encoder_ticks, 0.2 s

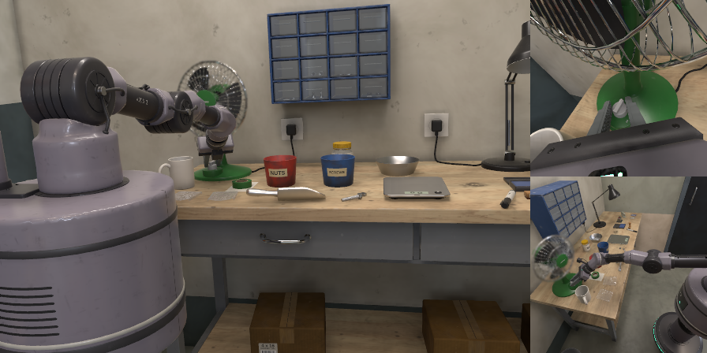R joints 4 95 12 38 41 -74, 864 51 214, 70 38 -60, 47 -88 0, 30. Torso joints 161. Camera -740 -514 520, 95 23 -21, 22 -97 -6
2095,3132,2180,2476,2509,1208,30,161

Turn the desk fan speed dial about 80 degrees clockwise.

2094,3126,2192,2484,2503,1202,0,161
